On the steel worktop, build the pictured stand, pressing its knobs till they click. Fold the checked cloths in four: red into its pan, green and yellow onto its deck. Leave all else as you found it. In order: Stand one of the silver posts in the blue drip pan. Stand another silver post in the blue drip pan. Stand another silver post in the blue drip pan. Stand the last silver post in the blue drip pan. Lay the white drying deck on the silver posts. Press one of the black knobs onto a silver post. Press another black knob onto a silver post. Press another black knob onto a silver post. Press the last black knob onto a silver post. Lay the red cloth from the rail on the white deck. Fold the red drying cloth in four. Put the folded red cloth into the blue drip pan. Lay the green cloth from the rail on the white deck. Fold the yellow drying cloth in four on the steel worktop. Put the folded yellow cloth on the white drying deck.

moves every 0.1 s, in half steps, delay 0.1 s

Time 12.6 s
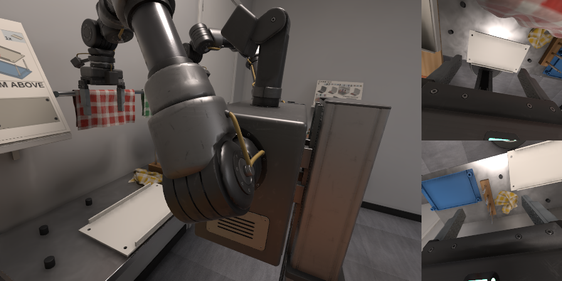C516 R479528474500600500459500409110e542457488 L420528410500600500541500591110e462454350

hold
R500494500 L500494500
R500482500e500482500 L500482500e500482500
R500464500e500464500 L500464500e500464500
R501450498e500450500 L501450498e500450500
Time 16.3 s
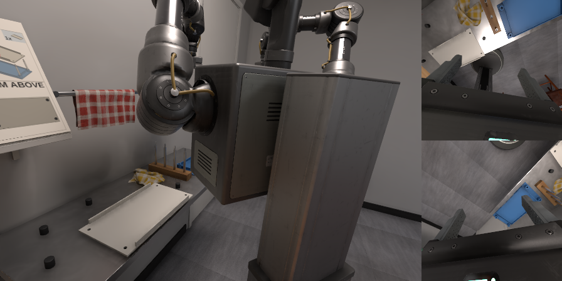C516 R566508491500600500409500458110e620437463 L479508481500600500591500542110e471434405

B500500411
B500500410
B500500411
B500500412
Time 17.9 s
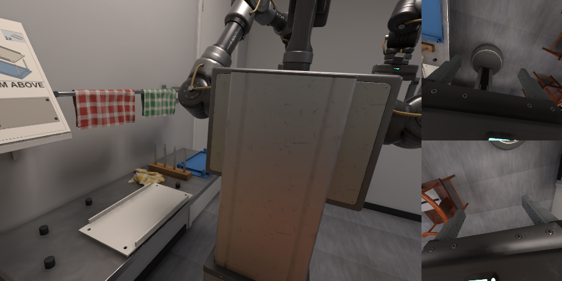C516 R654508429500600500410500543110e667437368 L591508489500600500591500457110e529434447

B500500468
B500500475
R499500502 B500500482
R498500504 L496500503 B500500489
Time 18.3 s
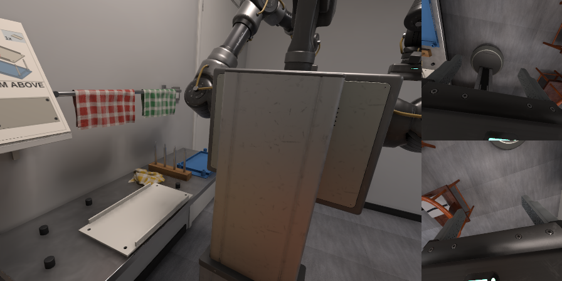C516 R659508419500600500414500550110e667437356 L601508484500600500586500450110e536434448

L496500503
B507500499
B518500500
R503500504 B532500500
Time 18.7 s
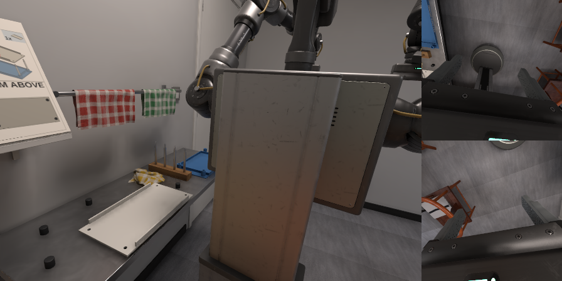C516 R660508419500600500414500551110e667437355 L602508484500600500586500449110e538434449

B543500501
L508506511 B553500501
B561500500
B566500500
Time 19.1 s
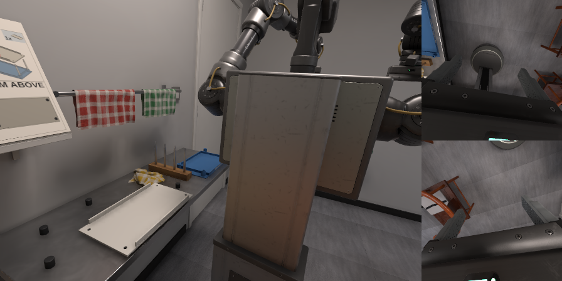C516 R670508435500600500414500551110e675437369 L613508501500600500586500449110e546433463

B567500500
B566500500
B562500500
B555500500
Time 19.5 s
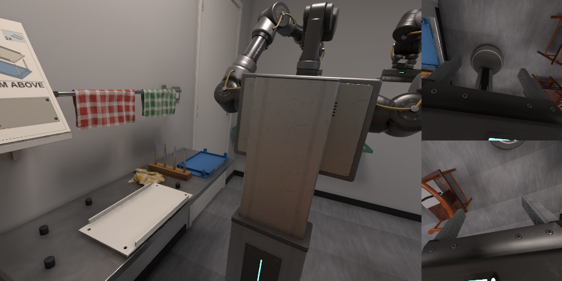C516 R684508459500600500414500551110e689437392 L627508525500600500586500449110e561434487

B547500500
B535500500
B522500500
B509500501
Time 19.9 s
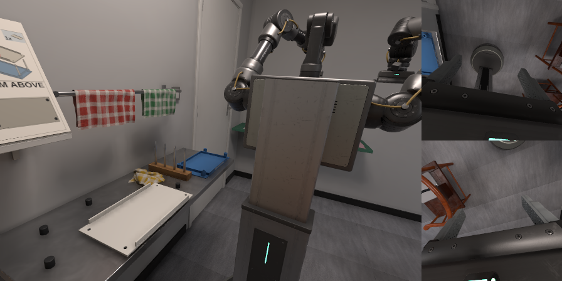C516 R694509475500600499414500551110e700437409 L636509541500600499586500449110e571434504

B501500504
B499500509
B499500517
B500500524
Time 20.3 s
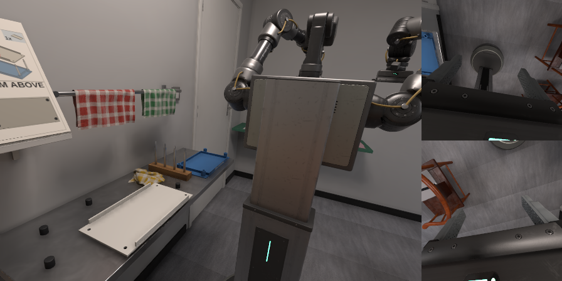C516 R693508476500600500413500550110e701437412 L634508541500600500587500450110e571434506

B500500530
R497500505 L497502505 B500500536
B500500543
B500500549
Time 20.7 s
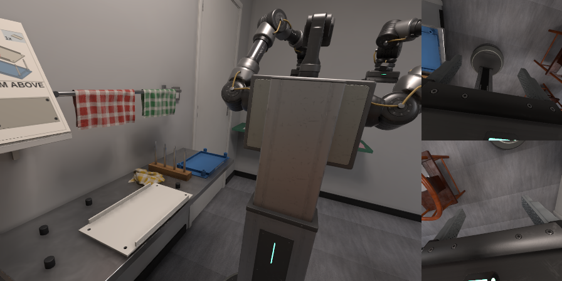C516 R688509488500600500409500542110e701437423 L623509547500600500591500458110e564434505

L496498498 B500500554
B500500559
B500500564
R499500502 B500500570
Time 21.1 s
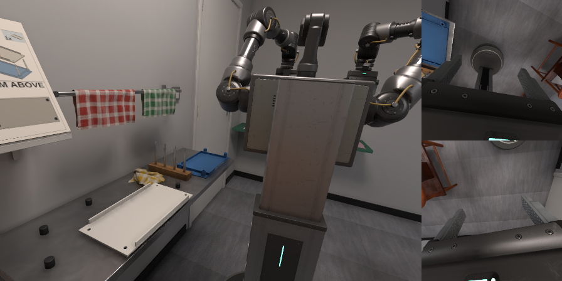C516 R676508504500600500404500527110e700437441 L603508552500600500596500473110e552433502

B500500573
B500500576
B500500581
L498500499 B500500583
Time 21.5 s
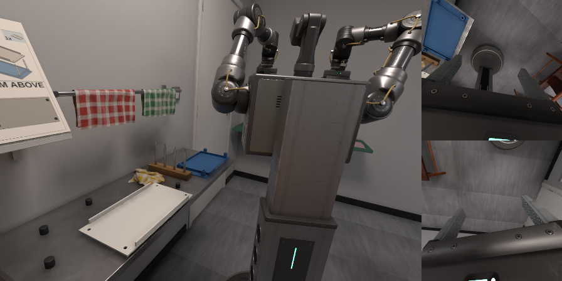C516 R656508523500600500400500506110e693437466 L574508554500600500600500494110e536433494

B500500585
B500500588
B500500588
B500500590
